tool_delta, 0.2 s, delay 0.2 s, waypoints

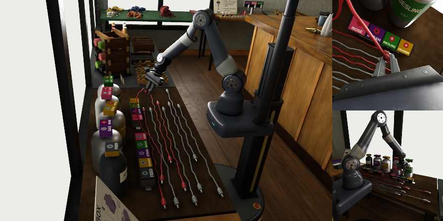R -66 752 1551, -39 92 -10, -74 -24 63, 16. Base. Camera 891, 3 49 87, 100 -6 0

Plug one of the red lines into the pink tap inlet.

R535479508501515516484 B500500500
